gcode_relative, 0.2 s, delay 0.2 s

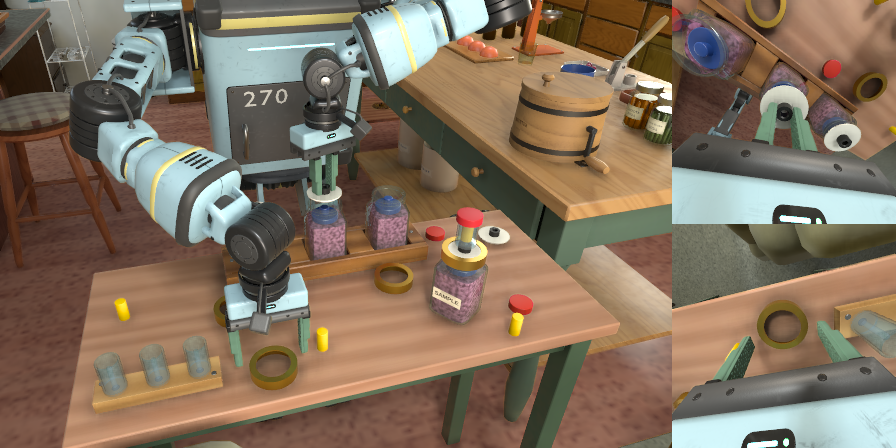R 604 -141 43, 0 0 -100, 1 -100 0, 89. L 348 10 171, 0 0 -100, 35 -94 1, 20. Base. Camera 1166 -198 627, -81 23 -54, 27 96 0

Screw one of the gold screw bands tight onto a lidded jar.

T1 G91 G1 X0.9 Y0.0 Z-9.7
T2 G91 G1 X0.4 Y-0.3 Z-7.8 A0.0 B0.0 C0.0 S9.0
